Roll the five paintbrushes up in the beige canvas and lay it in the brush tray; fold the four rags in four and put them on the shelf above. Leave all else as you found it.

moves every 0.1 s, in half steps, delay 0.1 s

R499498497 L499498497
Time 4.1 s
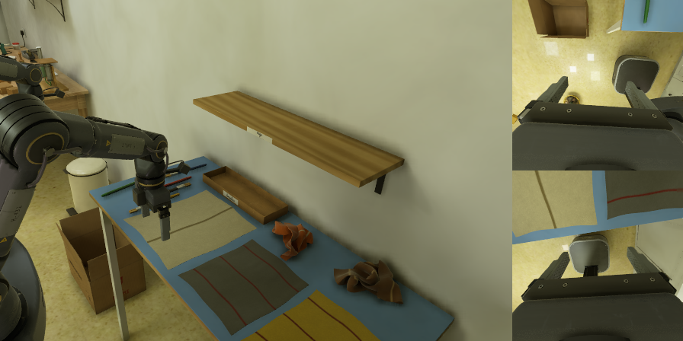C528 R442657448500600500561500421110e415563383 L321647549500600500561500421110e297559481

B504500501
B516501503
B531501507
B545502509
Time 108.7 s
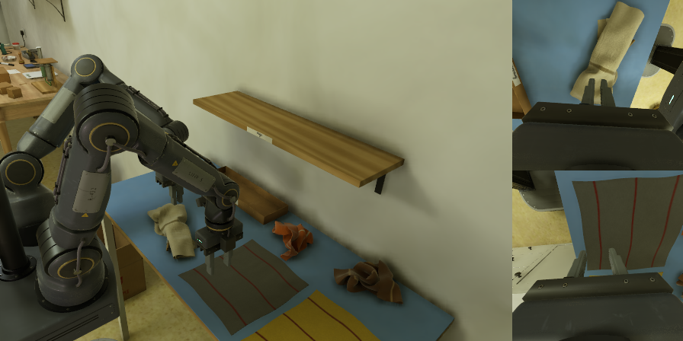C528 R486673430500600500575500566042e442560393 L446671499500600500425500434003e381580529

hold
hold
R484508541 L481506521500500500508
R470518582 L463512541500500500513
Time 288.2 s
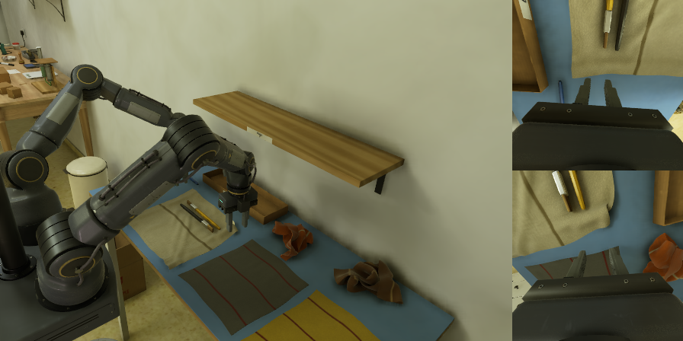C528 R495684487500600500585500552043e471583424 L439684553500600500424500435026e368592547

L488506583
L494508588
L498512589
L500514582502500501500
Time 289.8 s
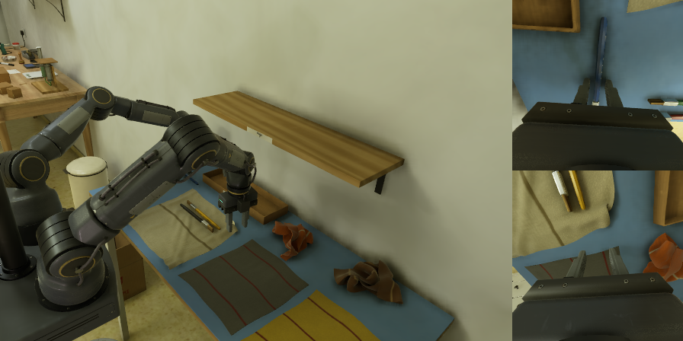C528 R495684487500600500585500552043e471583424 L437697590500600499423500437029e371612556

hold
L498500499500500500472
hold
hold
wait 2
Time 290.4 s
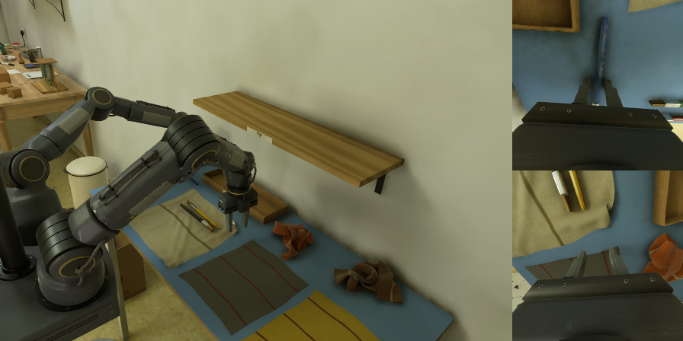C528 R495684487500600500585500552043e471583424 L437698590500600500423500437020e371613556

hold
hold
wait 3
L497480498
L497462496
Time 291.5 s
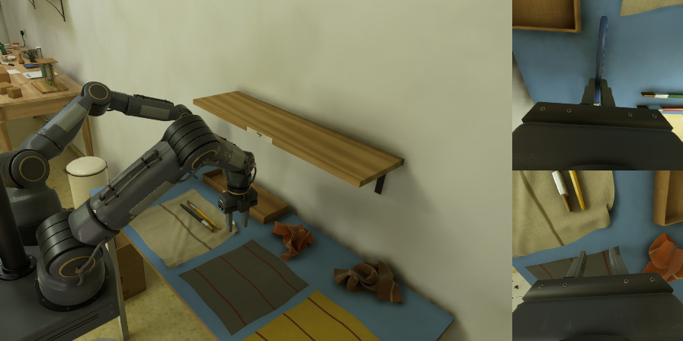C528 R495684487500600500585500552043e471583424 L436689589500600500423500437011e370608555

L491486458500498500500
L494488442
L494490425500498500500
L495490415
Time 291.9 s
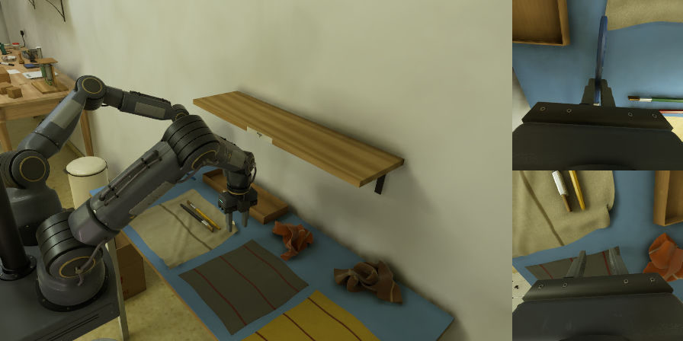C528 R495684487500600500585500552043e471583424 L435687580500600500423500436011e366603554

L499492408
L502492407
L504496411500498500500
L510496412e513484485
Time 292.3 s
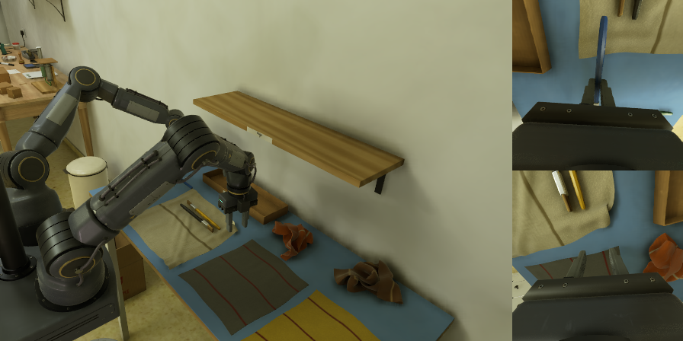C528 R495684487500600500585500552043e471583424 L435686561500600500424500435011e365594550

L519498412
L528500410
L536504403
L543506395
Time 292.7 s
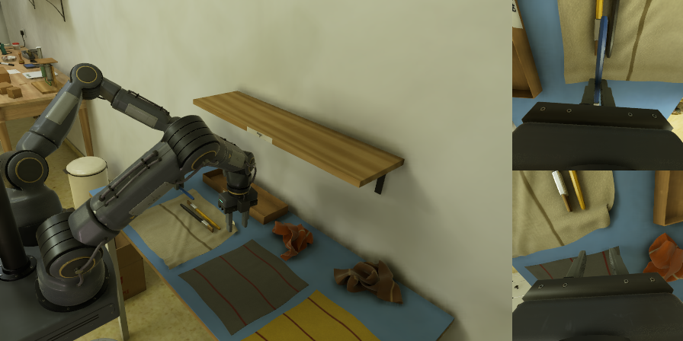C528 R495684487500600500585500552043e471583424 L440686542500600500424500435011e369591546

L546506397500498500500
L545508399
L540510412e556514474
L535510426e548518479
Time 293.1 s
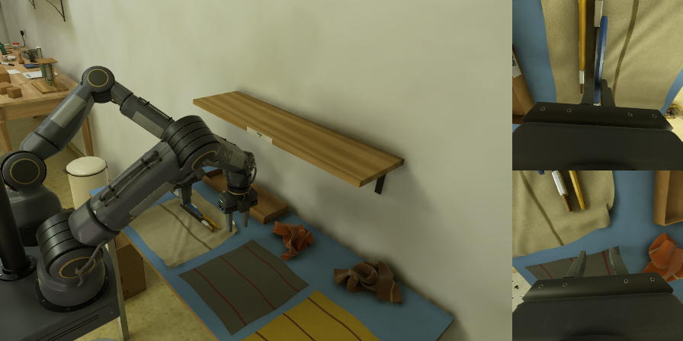C528 R495684487500600500585500552043e471583424 L450688521500600501425500434011e382591539

L524512449
L513512468
L505512487498498499500
L500514496
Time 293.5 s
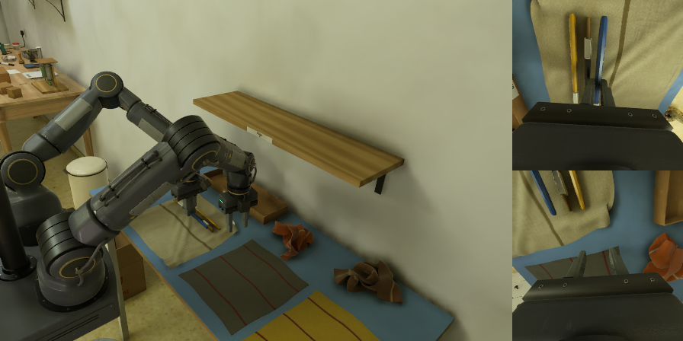C528 R495684486500600500585500552043e471583424 L454691511500600500425500434011e390593535

L497518501
L497520501
L498520499
L498520499
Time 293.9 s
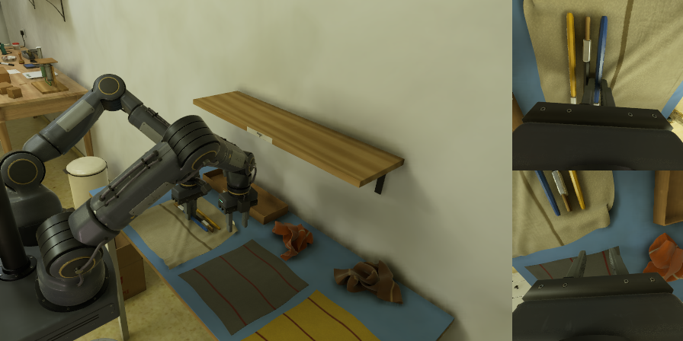C528 R495684486500600500585500552043e471583424 L454695511500600500425500434011e391595535

L498512499
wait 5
L497498501
hold
hold
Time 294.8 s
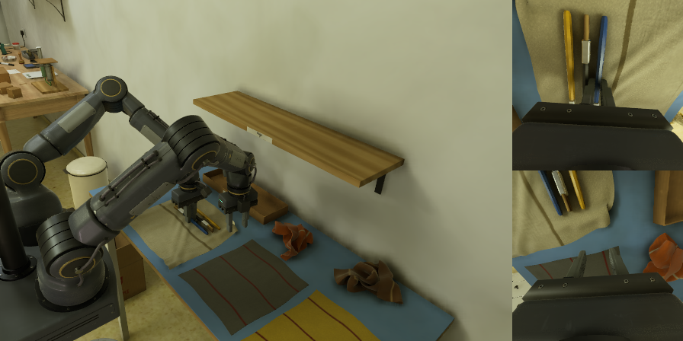C528 R495684486500600500585500552043e471583424 L454697511500600500425500434011e392597535

hold
L500500500500500500510
L500500500500500500508
hold
hold
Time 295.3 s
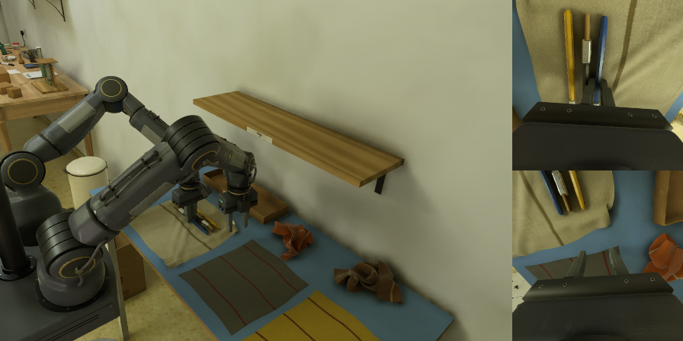C528 R495684486500600500585500552043e471583424 L455697512500600500425500434011e392597535

hold
hold
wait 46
L496480500
L496462500
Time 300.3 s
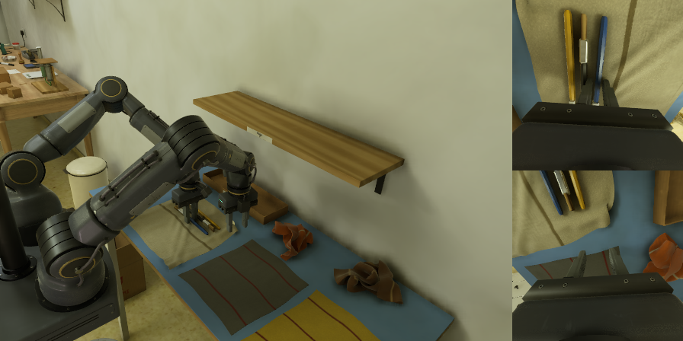C528 R495684487500600500585500552043e471583424 L454697512500600500425500434019e392597535

L498458499
L498466499500498500500
L493476505500486500500
L483482514500470500503
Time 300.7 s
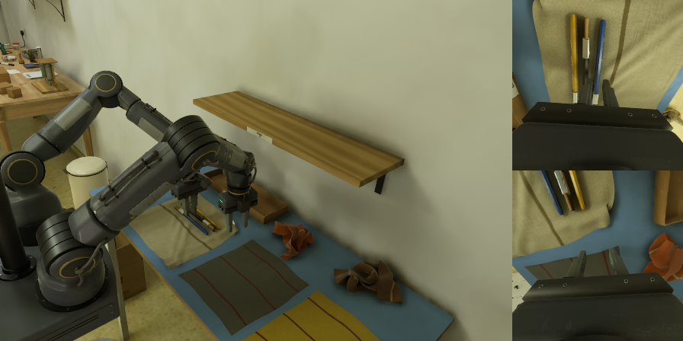C528 R495684486500600500585500552043e471583424 L454689512500600500426500432019e389593535

L467484525500462500500
L455486535500460500505
L443488544500460500500
L437490552500462500506e445476517
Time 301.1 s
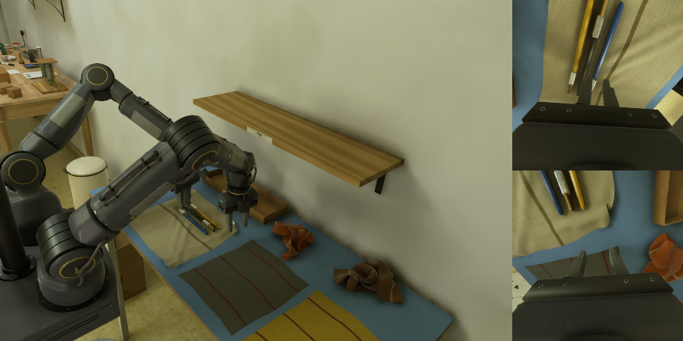C528 R495684486500600500585500552043e471583424 L449686517501600500444500417019e383588535

L432492556500462500500e440478517
L427492557499462502500e438478513
L428492554499462502500e442478506
L431494553500462500503e443480503
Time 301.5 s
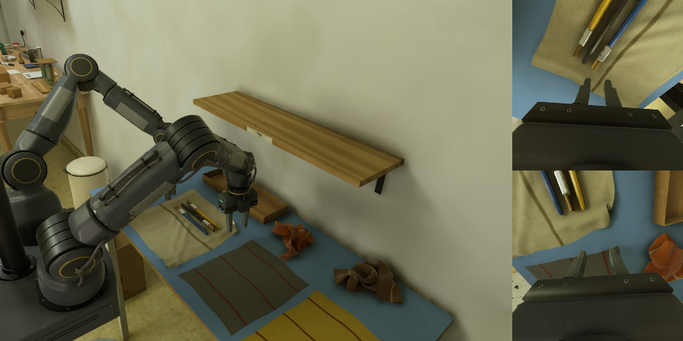C528 R495684487500600500585500552043e471583424 L433685530500600500473500404025e370582538

L435496551500462500500e449482501
L439500548502462501500e454486500
L438502550502462501500e457486499
L433504550500462500500
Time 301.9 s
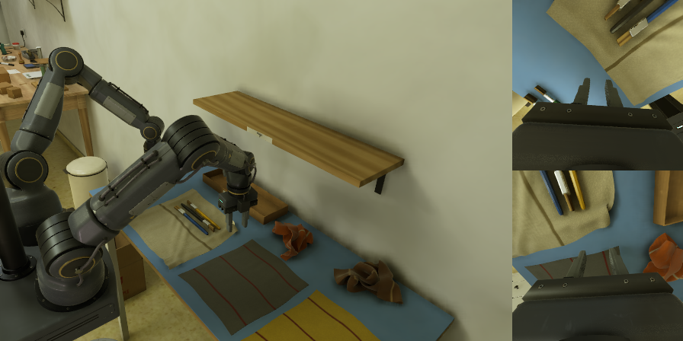C528 R495684487500600500585500552043e471583424 L419684541500600500502500400028e358578538

L432504551500462500500
L428508554500462500500
L431510553500460500500
L435512546500462500500
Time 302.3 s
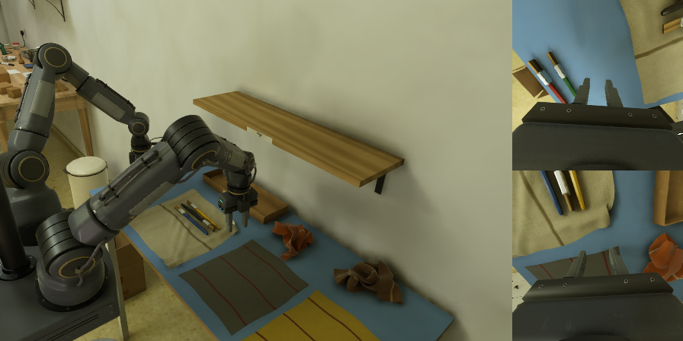C528 R495684487500600500585500552043e471583424 L405686552501600500530500404028e349575537

L443512539500462500500
L450512536500462500500
L464512528500460500500
L478514515499464502500
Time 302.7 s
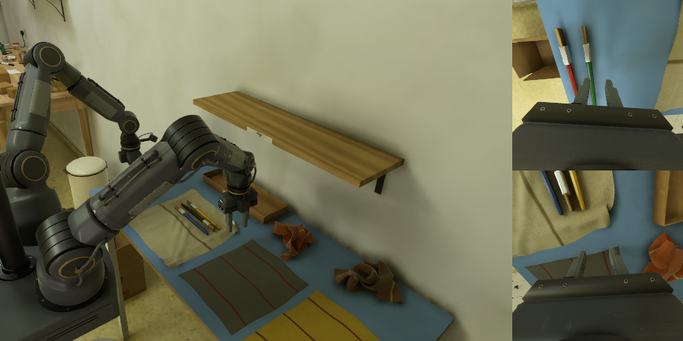C528 R495684487500600500585500552043e471583424 L393689561501600500555500417028e343574537

L490516506501478503500
L497516501
L498518499
L499522497
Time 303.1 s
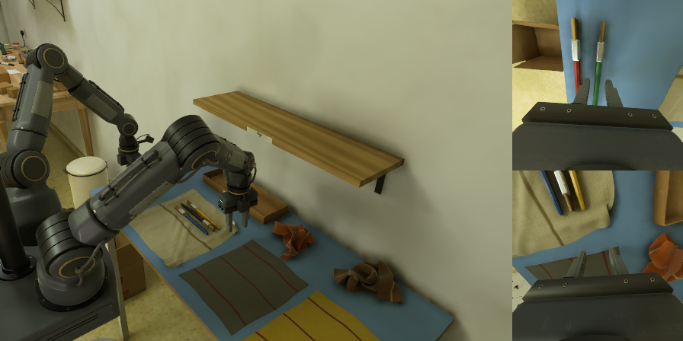C528 R495684487500600500585500552043e471583424 L392692562500600500566500425028e344575538

L499524497
L499522497
L498514499501500498500
hold
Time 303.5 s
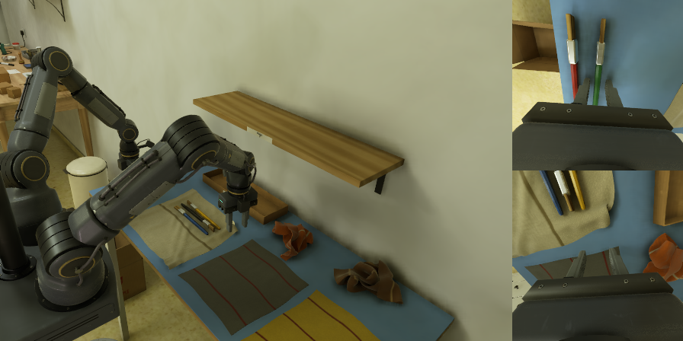C528 R495684487500600500585500552043e471583424 L392698562500600500566500425028e347578540

L498500499
hold
L499500497500500500472
hold
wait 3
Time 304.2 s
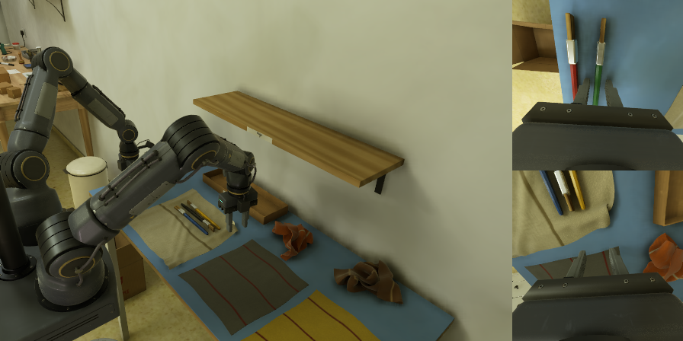C528 R495684487500600500585500552043e471583424 L391698562500600500566500425028e347578541

hold
hold
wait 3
L497482496
L496466495
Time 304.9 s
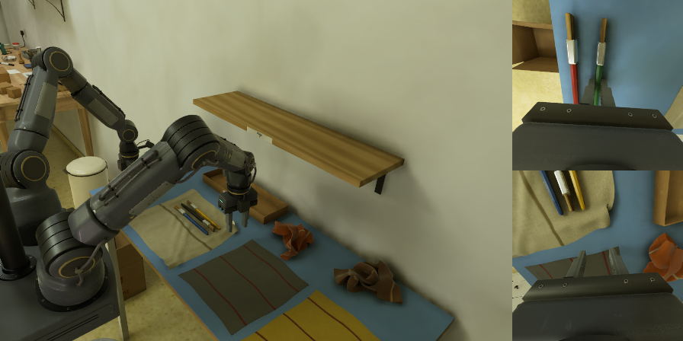C528 R495684487500600500585500552043e471583424 L391698562500600500566500425011e347578541

L496460495
L497464496500502500500
L499474497500510500500
L505482496500520500500
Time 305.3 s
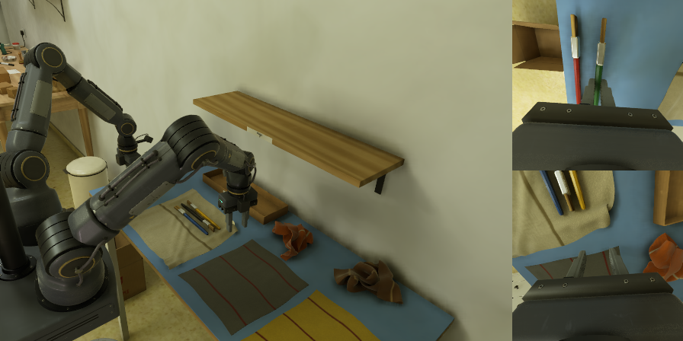C528 R495684487500600500585500552043e471583424 L391691561500600500566500425011e344574537

L513488489500530500500
L523490483500536500500e501506507
L535490474500538500500
L541492468500538500500
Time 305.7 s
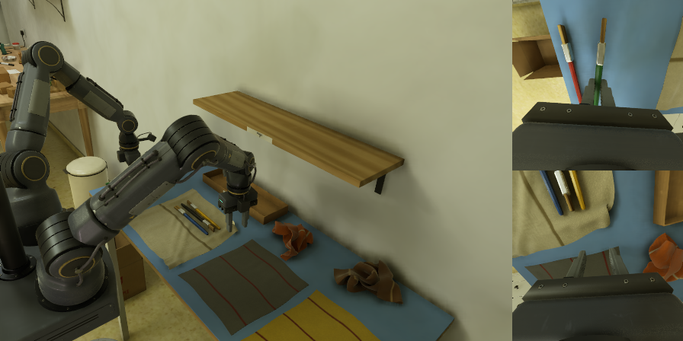C528 R495684487500600500585500552043e471583424 L393688560500600500552500415011e343574536

L548492463500538500500
L555494460500538500500
L561494456500540500500
L559494455500540500500
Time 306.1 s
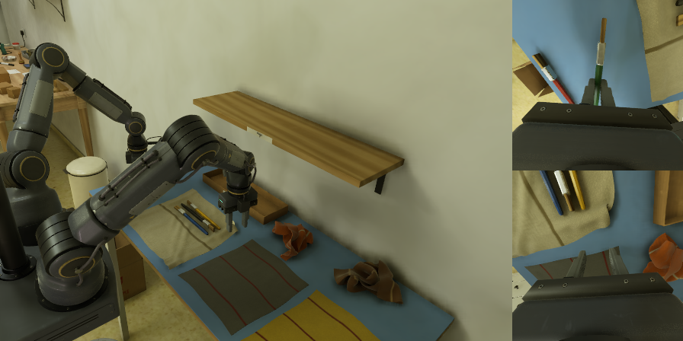C528 R495684487500600500585500552043e471583424 L404686552500600500523500403011e348575538

L560494454500540500500
L561496456501538498500
L556498458501536498500
L552498460500536500500
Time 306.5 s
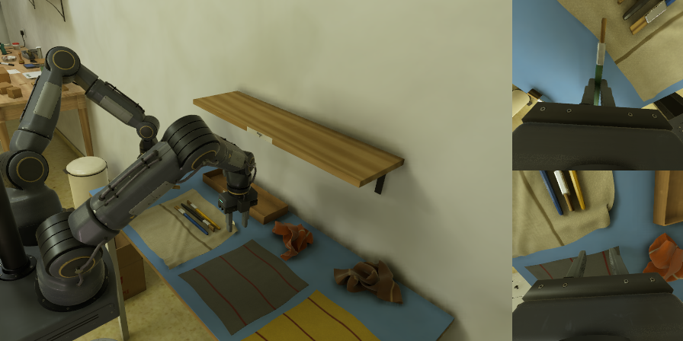C528 R495684487500600500585500552043e471583424 L417686543500600500494500400011e356578539

L552498460500534500500
L553500459498528499500e543524506
L557500456498526499500e545524505
L559500455501526498500e551524499
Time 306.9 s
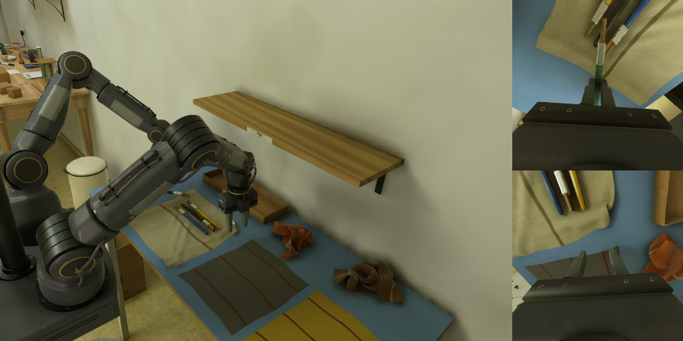C528 R495684487500600500585500552043e471583424 L429686535500600500470500405011e365581539

L560500454501526498500
L561500452500526500500
L560500454500526500500
L555500455501524498500
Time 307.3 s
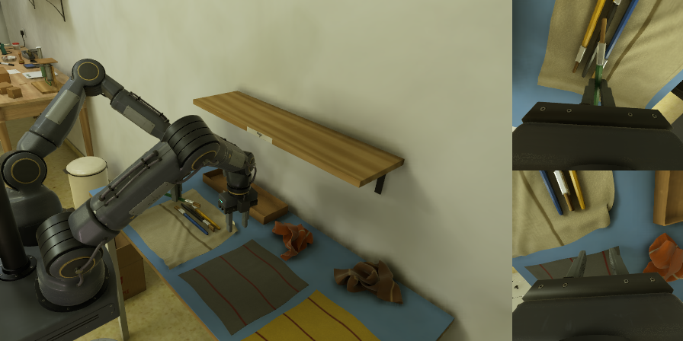C528 R495684487500600500585500552043e471583424 L442686525500600500452500412011e376586538

L548500460501524498500
L543502464500526500500
L535502471500526500500
L526502478500526500500
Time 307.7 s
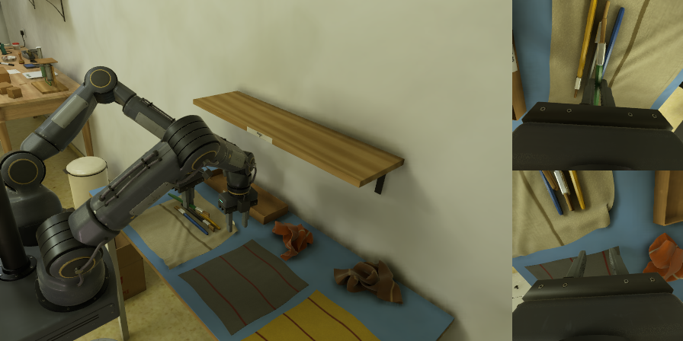C528 R495684486500600500585500552043e471583424 L453686517500600500437500423011e386591535

L513504489501520498500
L505506496501512498500
L499508497500506500500
L498512499
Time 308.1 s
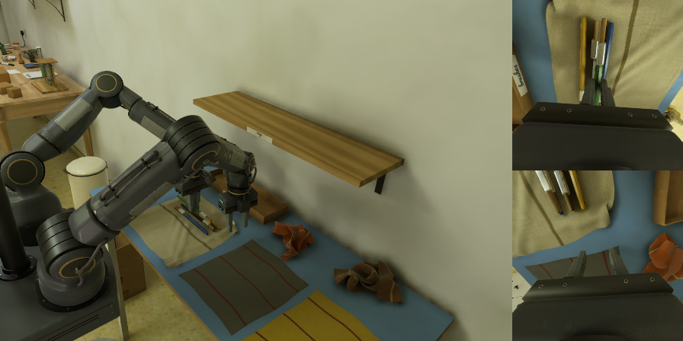C528 R495684486500600500585500552043e471583424 L457687514500600500426501432011e390593534

L497516501
L497520501
L498522499
L498520499
